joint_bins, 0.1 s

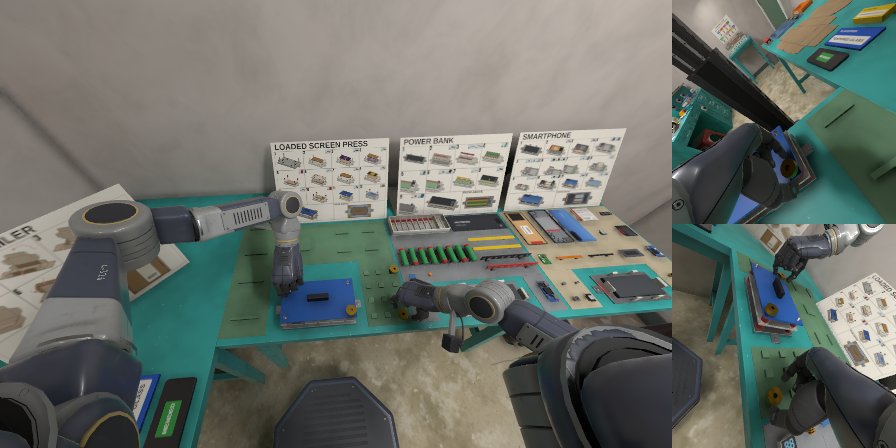R joints 100 66 -126 119 68 -40 -28, 317 -216 40, 0 1 -100, 64 77 1, 25, tips 15 19 124, 15 74 125, 6 44 75, -10 40 66, -21 39 60. L joints 18 80 -108 67 114 -96 -136, 406 108 74, 0 0 -100, 100 -7 0, 21, tips 15 -21 125, 15 -73 125, 6 -43 74, -10 -40 66, -21 -39 60. Torso joints 611. Base. Camera 110 -7 667, 65 -5 -76, -8 -100 0

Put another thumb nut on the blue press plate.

126 128 124 125 127 133 128 48 128 131 128 128 125 128 128 128 128 128 128 128 128 128 128 128 128 128 128 128 128 128 56 128 128 128 128 128 128 128 128 128 128 128 128 128 128 128 129 128 128 128
